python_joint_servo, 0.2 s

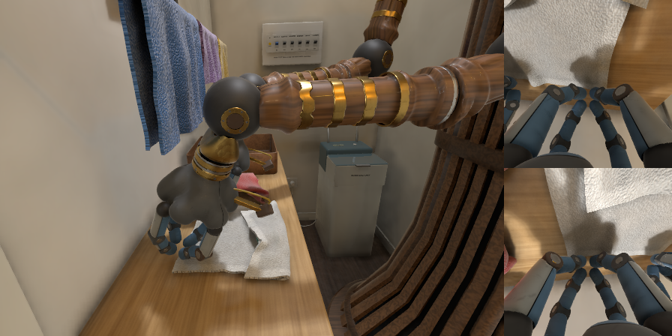R joints -30 12 -1 76 -5 -60 -15, 670 83 902, 42 17 -89, 59 70 41, 15, tips 0 -18 179, 17 0 179, 0 17 179, -17 0 179. L joints 10 4 -4 86 14 -65 -56, 684 244 902, 42 -17 -89, -59 69 -41, 15, tips 0 17 179, 17 0 179, 0 -17 179, -17 0 179. Torso joints 668. Base. Camera 534 632 1202, 3 -93 -36, -100 -2 -3
right.servo_j([-0.519, 0.204, -0.018, 1.321, -0.080, -1.054, -0.265])
right.gripper.move(0.015)
right.move_thumb(0.000, -0.018, 0.179)
right.move_index(0.017, 0.000, 0.179)
right.move_middle(0.000, 0.017, 0.179)
right.move_ring(-0.017, 0.000, 0.179)
left.servo_j([0.169, 0.067, -0.071, 1.492, 0.238, -1.140, -0.972])
left.gripper.move(0.015)
left.move_thumb(0.000, 0.017, 0.179)
left.move_index(0.017, 0.000, 0.179)
left.move_middle(0.000, -0.017, 0.179)
left.move_ring(-0.017, 0.000, 0.179)
torso.move(0.668)
base.move(0.000, 0.000, 0.000)

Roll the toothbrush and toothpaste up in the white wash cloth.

right.servo_j([-0.485, 0.188, -0.002, 1.336, 0.039, -1.029, -0.366])
right.gripper.move(0.023)
right.move_thumb(0.000, -0.023, 0.179)
right.move_index(0.023, 0.000, 0.179)
right.move_middle(0.000, 0.023, 0.179)
right.move_ring(-0.023, 0.000, 0.179)
left.servo_j([0.195, 0.083, -0.050, 1.466, 0.342, -1.173, -1.055])
left.gripper.move(0.023)
left.move_thumb(0.000, 0.022, 0.179)
left.move_index(0.023, 0.000, 0.179)
left.move_middle(0.000, -0.023, 0.179)
left.move_ring(-0.023, 0.000, 0.179)
